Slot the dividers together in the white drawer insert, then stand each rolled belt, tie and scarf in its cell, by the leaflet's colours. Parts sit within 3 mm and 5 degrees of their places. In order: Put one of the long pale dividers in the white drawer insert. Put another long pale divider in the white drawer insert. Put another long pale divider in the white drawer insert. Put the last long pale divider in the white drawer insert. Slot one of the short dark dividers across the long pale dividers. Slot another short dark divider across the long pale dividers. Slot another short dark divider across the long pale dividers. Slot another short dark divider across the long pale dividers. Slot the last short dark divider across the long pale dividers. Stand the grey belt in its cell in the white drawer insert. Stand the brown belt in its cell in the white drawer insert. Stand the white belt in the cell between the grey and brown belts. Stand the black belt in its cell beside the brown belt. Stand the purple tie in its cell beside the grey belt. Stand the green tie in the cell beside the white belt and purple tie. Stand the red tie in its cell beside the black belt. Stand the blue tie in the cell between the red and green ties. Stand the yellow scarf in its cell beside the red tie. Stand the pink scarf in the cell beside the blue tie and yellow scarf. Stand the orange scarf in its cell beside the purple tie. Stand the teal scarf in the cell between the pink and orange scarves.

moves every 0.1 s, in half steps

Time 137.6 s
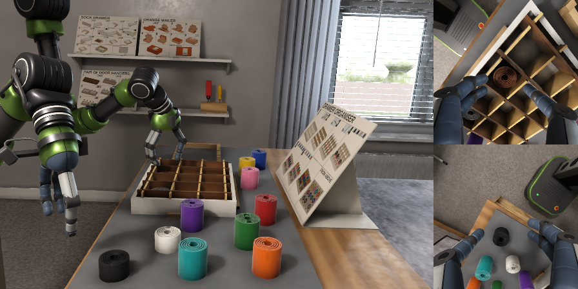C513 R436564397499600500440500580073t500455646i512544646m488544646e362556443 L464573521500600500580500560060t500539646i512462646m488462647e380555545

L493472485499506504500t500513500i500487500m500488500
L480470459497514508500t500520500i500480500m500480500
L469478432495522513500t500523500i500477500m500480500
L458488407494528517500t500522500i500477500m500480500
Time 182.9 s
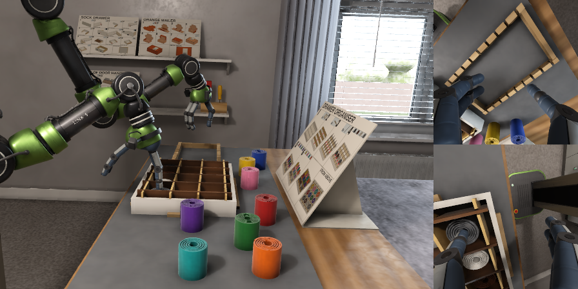C513 R447578487475597502403475509126t500426646i512574647m488574647e377555447 L486564610500600500573500568072t500545646i512456647m488456647e402548567

R494506500
R492504499t500499500
hold
hold
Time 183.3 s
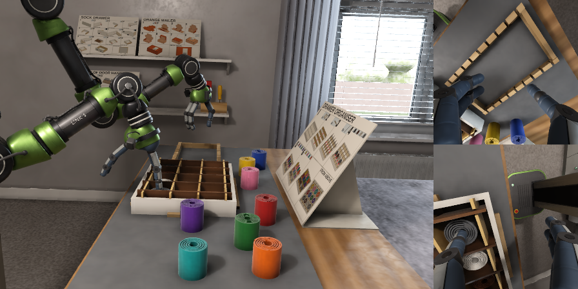C513 R446578487476597502403476509126t500424645i512574647m488574647e376556447 L486564610500600500573500568072t500545646i512456647m488456647e402548567

Rt500501500
hold
Rt500502500
hold
R498498499
R501494498
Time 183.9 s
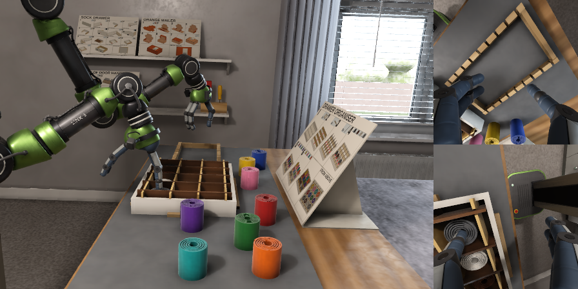C513 R446578487475597502403475509126t500424645i512574647m488574647e376556447 L486564610500600500573500568072t500545646i512456647m488456647e402548567

R503498499t500502501
R503504497t500502501
R501506498t500500501
R496506499t500499500
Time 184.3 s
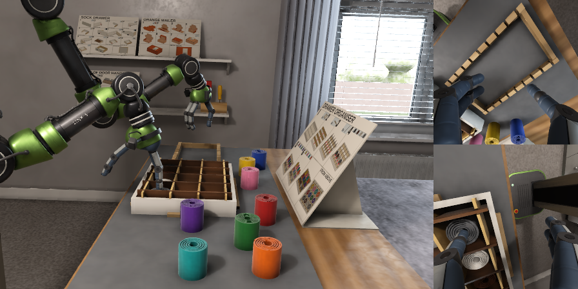C513 R447578487476597502403475509126t500426646i512574647m488574647e376555447 L486564610500600500573500568072t500545646i512456647m488456647e402548567

R492506499
hold
hold
R496504499
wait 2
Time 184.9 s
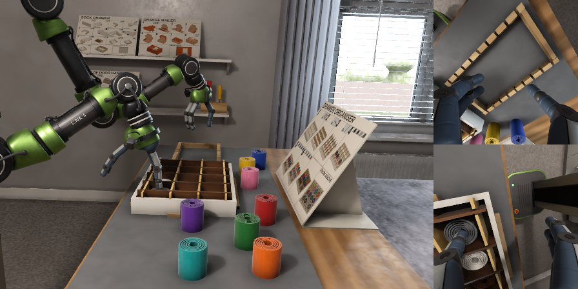C513 R446578487476597502403476509126t500424645i512574647m488574647e376556446 L486564610500600500573500568072t500545646i512456647m488456647e402548567

R499500497
R501496498
R503500497t500502501
R503504497
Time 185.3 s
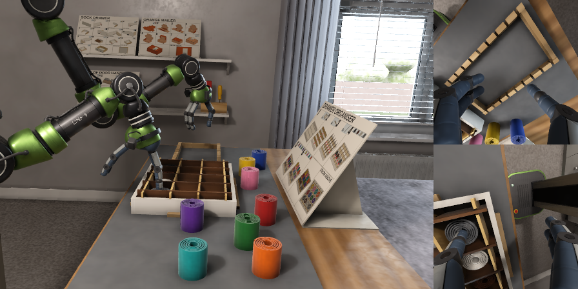C513 R447578487475597502403475509126t500425646i512574647m488574647e376556447 L486564610500600500573500568072t500545646i512456647m488456647e402548567

R501506498t500501500
R496508499
R492508499
R492506499t500499500
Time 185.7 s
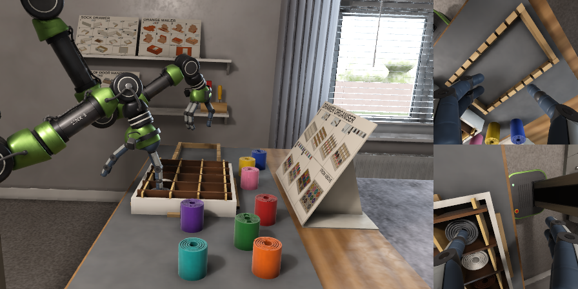C513 R447578487476597502403476509126t500425645i512574647m488574647e376556447 L486564610500600500573500568072t500545646i512456647m488456647e402548567

hold
hold
hold
R497488497t500509501i500492500m500492500
R500470494t500513501i500488500m500488500
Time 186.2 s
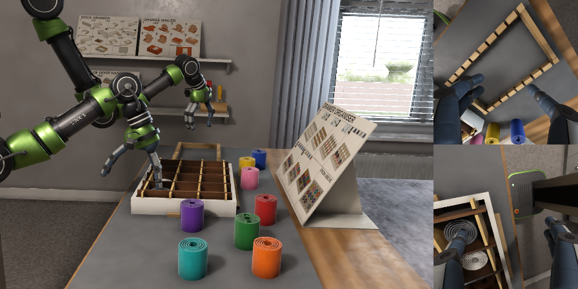C513 R446578487476597502403476509126t500426646i512571647m488572647e376556447 L486564610500600500573500568072t500545646i512456647m488456647e402548567

R522458478498508499500t500512500i500489499m500490499
R548456460496518494500t500510499i500490499m500490499
R570468440493526489500t500510499i500489499m500489499
R584478430493532485500t500511500i500488500m500488500
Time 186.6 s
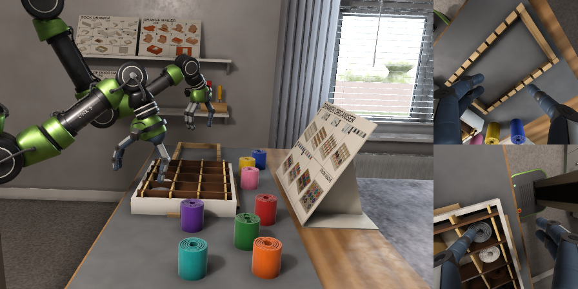C513 R454571481479598502404479518097t500442646i512556646m488556646e381555449 L486564610500600500573500568072t500545646i512456647m488456647e402548567

R591490422491534482500t500512500i500488500m500488500
R596494419491536482500t500505500i500494500m500494500
R594500421493534483500t500504500i500496500m500495500
R590504424493534483500t500502500i500498500m500498500
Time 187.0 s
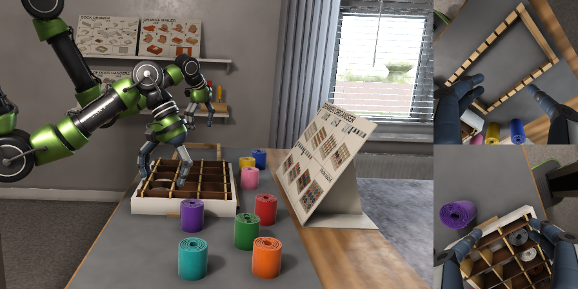C513 R471570467489599502408489539078t500451646i512546646m488546646e389553449 L486564610500600500573500568072t500545646i512456647m488456647e402548567

R584508430495530483500t500509500i500493500m500493500
R575512437497528484500t500502500i500498500m500498500
R555516452498520487500t500508499i500494500m500494500
R537518466497514490500t500498500i500502500m500502500
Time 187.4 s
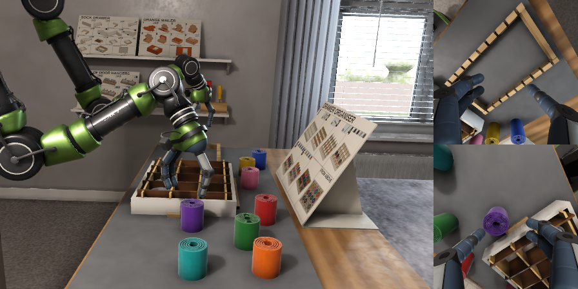C513 R485572456497600501416497554067t500457645i512542646m488542646e395552448 L486564610500600500573500568072t500545646i512456647m488456647e402548567

R519516481498508495500
R509514493
hold
hold
